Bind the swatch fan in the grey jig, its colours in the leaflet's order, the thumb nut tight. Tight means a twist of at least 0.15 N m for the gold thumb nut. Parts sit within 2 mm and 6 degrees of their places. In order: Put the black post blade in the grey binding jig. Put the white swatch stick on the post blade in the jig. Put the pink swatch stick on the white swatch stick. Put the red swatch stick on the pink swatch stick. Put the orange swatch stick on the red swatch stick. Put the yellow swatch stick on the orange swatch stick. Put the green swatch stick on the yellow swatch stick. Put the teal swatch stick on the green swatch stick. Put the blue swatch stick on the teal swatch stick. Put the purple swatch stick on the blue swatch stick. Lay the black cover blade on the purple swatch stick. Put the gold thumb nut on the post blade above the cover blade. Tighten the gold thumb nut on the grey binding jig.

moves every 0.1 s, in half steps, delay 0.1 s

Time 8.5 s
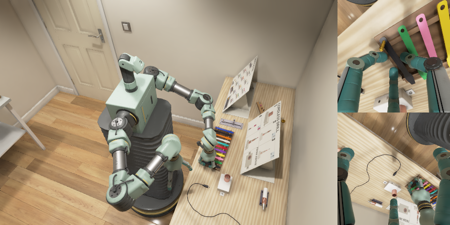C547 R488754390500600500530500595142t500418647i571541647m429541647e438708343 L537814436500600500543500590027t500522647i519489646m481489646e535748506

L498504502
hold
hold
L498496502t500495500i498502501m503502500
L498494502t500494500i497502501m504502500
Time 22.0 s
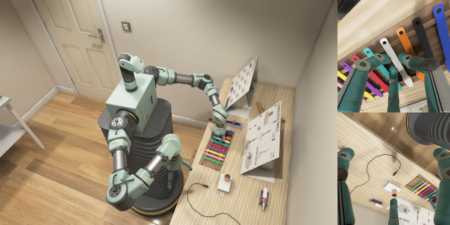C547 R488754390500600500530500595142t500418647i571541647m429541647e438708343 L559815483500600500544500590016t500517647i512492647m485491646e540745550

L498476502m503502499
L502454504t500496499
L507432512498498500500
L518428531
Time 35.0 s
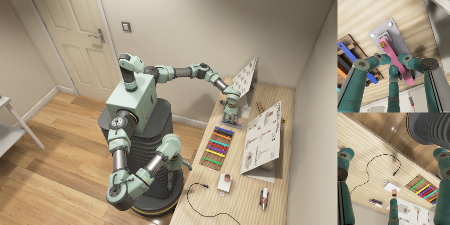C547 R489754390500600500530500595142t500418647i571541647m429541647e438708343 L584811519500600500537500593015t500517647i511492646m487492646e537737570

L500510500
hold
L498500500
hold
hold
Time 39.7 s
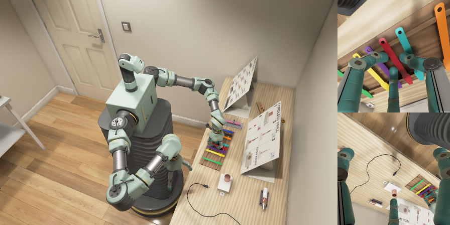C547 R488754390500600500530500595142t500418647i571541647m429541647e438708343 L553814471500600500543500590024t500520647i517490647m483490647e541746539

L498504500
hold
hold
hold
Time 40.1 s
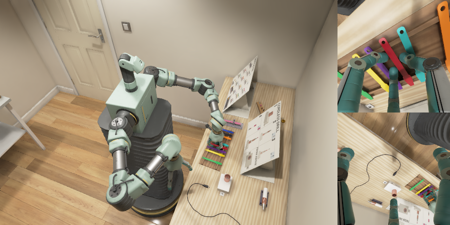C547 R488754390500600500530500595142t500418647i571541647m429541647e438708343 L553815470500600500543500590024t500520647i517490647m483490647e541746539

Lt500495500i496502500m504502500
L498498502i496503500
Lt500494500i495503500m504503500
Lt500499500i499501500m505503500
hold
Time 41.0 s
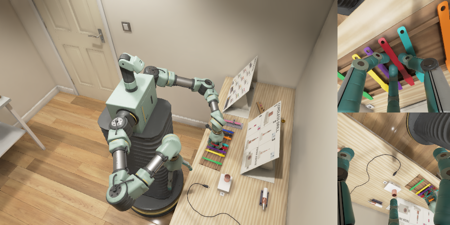C547 R488754390500600500530500595142t500418647i571541647m429541647e438708343 L553815470500600500543500590016t500517647i514492647m488492647e541747539

L498482502
L498464504i498503498
L505438512
L514424523
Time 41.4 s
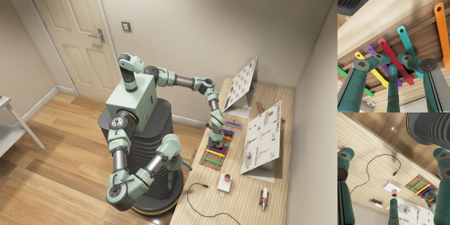C547 R488754390500600500530500595142t500418647i571541647m429541647e438708343 L553812470500600500543500590014t500516647i512492646m489492647e541745539

L530432552
L545456577500498500500
L557480598500496500500
L561492604500496500500i499503500m502504498
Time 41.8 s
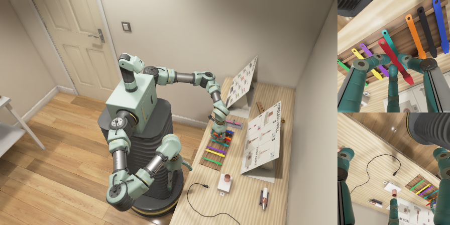C547 R488754390500600500530500595142t500418647i571541647m429541647e438708343 L559801480500600500543500590014t500516647i512492646m489492647e543737546

L563496606500496500500
L563496604500496500500
L563496604500496500500
L561498602500496500500
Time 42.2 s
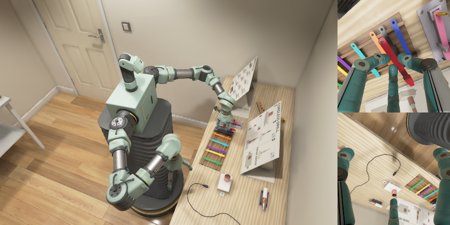C547 R489754390500600500530500595142t500418647i571541647m429541647e438708343 L571801498500600500540500592014t500517647i512492647m489492647e541735560

L559502598
L552506591500496500500
L539516568500498498500
L523524543
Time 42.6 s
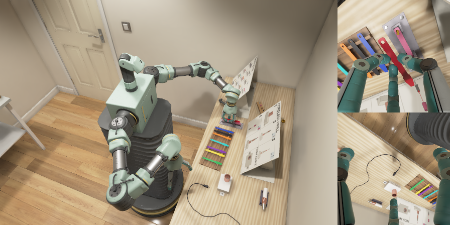C547 R489754390500600500530500595142t500418647i571541647m429541647e438708343 L582802516499600500538500593014t500517647i512492647m489492647e538733571

L509520519
hold
hold
L498498500
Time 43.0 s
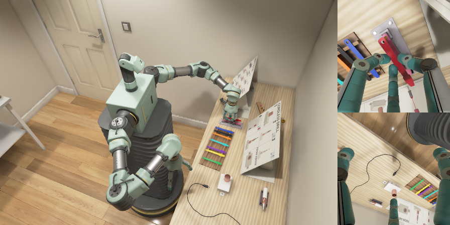C547 R489754390500600500530500595142t500418647i571541647m429541647e438708343 L584805519500600500538500592014t500517647i512492647m489492647e537735571

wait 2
L500500502
hold
L500502500
L498504500
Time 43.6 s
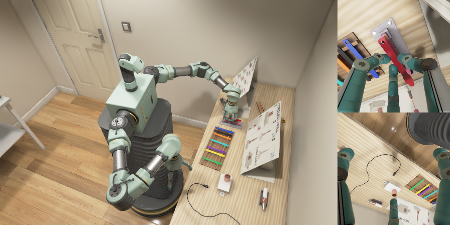C547 R489754390500600500530500595142t500418647i571541647m429541647e438708343 L584806519500600500538500592014t500517647i512492647m489492647e537735571

L498508500
L498508502
hold
hold
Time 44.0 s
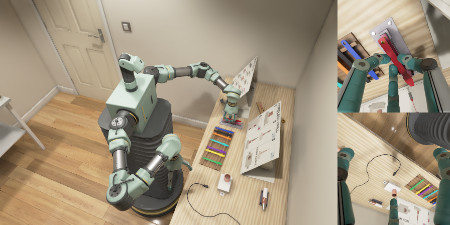C547 R489754390500600500530500595142t500418647i571541647m429541647e438708343 L584807519500600500538500592014t500517647i512492647m489492647e537736571

hold
L498506500
L498514500
L498522500
L498522502
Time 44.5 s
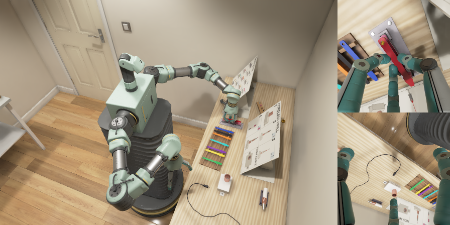C547 R488754390500600500530500595142t500418647i571541647m429541647e438708343 L584809519500600500538500592014t500517647i512492647m489492647e537737570

L498518502
L498510502
hold
L498500500
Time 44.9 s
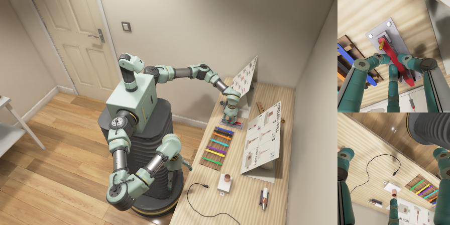C547 R489754390500600500530500595142t500418647i571541647m429541647e438708343 L584812519500600500538500592014t500517647i512492647m489492647e537739570

hold
hold
hold
Lt500496498i499503499m501503499
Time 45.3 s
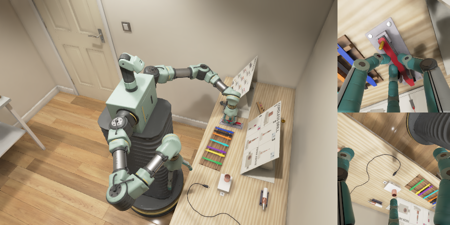C547 R489754390500600500530500595142t500418647i571541647m429541647e438708343 L584813519500600500538500592014t500517647i512492647m489493646e537739570

Lt500499500i500501500m500501500
Lt500501500i501500500m499500500
Lt500502500i502499500m498499500
Lt500503500i503498500m497498500
Lt500504500i504497500m496498500
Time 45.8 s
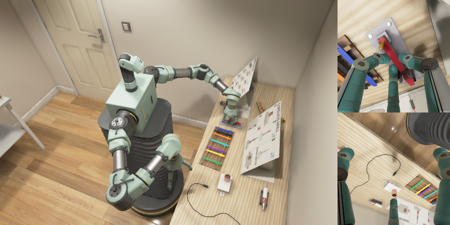C547 R489754390500600500530500595142t500418647i571541647m429541647e438708343 L584813519500600500538500592017t500519648i513492647m488492647e537739570

Lt500504499i505497500m494497500
Lt500502499i504498500m495498500
Lt500500499
Li501500500
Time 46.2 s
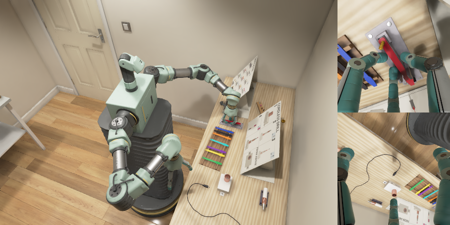C547 R489754390500600500530500595142t500418647i571541647m429541647e438708343 L584813519500600500538500592027t500522647i518489647m482489647e537739570

L498494500
L498480502
L496460500
L489436491500502500500
L478424473
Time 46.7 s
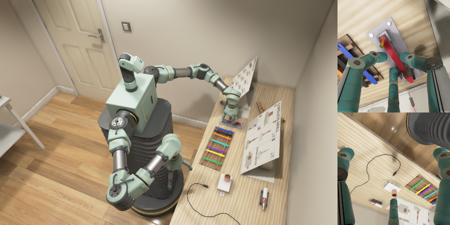C547 R489754390500600500530500595142t500418647i571541647m429541647e438708343 L584810519500600500538500592028t500522647i519489647m481489647e537737570

L458444445500504500500
L438474420500506502500
L425500403500508502500
L425510399500508500500
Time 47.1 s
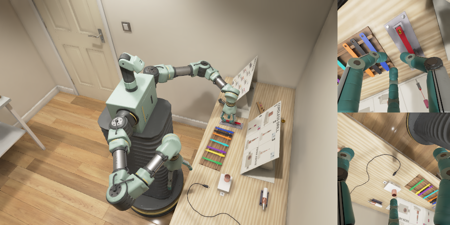C547 R488754390500600500530500595142t500418647i571541647m429541647e438708343 L578800510500600500540500592028t500522647i519489647m481489647e539733569

L427522405500508500500
L436532418500508500500
L454540445
L474542470
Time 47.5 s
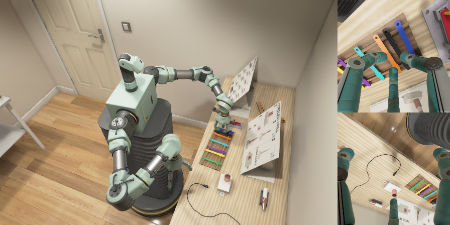C547 R489754390500600500530500595142t500418647i571541647m429541647e438708343 L565804493500600500545500589028t500522647i519489647m481489647e541737559

L489530491
hold
hold
hold
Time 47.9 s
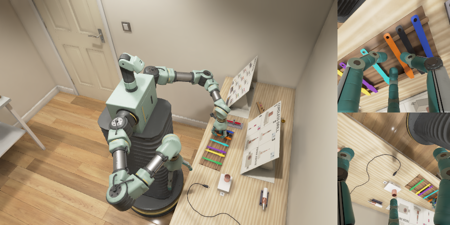C547 R489754390500600500530500595142t500418647i571541647m429541647e438708343 L562810489500600500546500589028t500522647i519489647m481489647e540741555

hold
L498508502
L498518502500502500500
L498520502
L498514502
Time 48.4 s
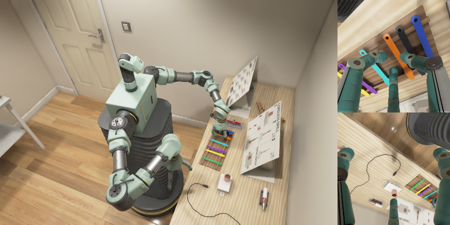C547 R488754390500600500530500595142t500418647i571541647m429541647e438708343 L562812489500600500546500589028t500522647i519489647m481489647e540742555

L498506500
L498500498
L496498494
L496498494
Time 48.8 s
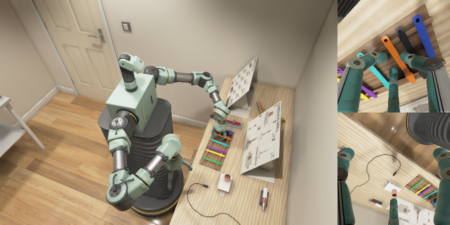C547 R488754390500600500530500595142t500418647i571541647m429541647e438708343 L562814489500600500546500589028t500522647i519489647m481489647e540743555

L496500498
L498502504
L500504506
L500504506
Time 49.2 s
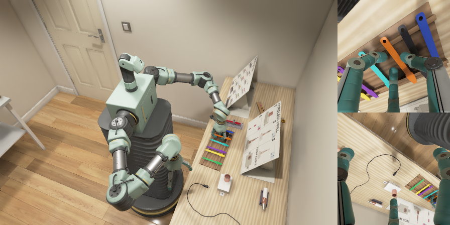C547 R488754390500600500530500595142t500418647i571541647m429541647e438708343 L562814488500600500546500589028t500522647i519489647m481489647e540744554

hold
L498500502
hold
Li501501500
hold
Lt500496500i497503500m504502500
Lt500495500i496503500m504503500
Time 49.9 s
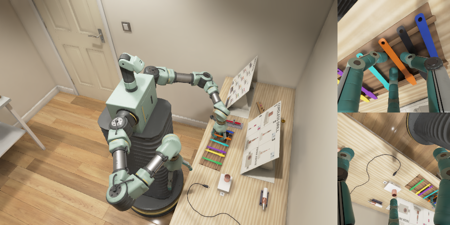C547 R488754390500600500530500595142t500418647i571541647m429541647e438708343 L562815489500600500546500589027t500522647i518489647m481489647e540744554

Lt500495500m504503500
L498498502t500495500i495502500m505503500
Lt500499500i495502500m505503500
Li500500499m505503500
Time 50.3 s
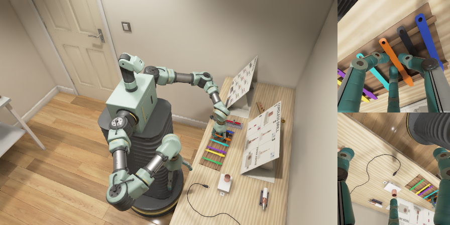C547 R488754390500600500530500595142t500418647i571541647m429541647e438708343 L562815489500600500546500589018t500517647i515491647m485491647e540744554

Li501500499m506504499
Lt500500499m506504499
Lt500498499i499501500m502502499
Lt500495498i496503499m504503497
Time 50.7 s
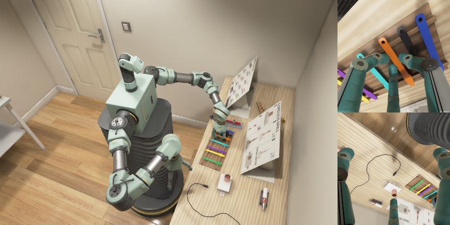C547 R488754390500600500530500595142t500418647i571541647m429541647e438708343 L562815489500600500546500589015t500518647i514491646m490493648e540744554

L498496502t500494498m503503497
L498482502
L500464504t500496499i499502499m502504499
L507436512498498500500
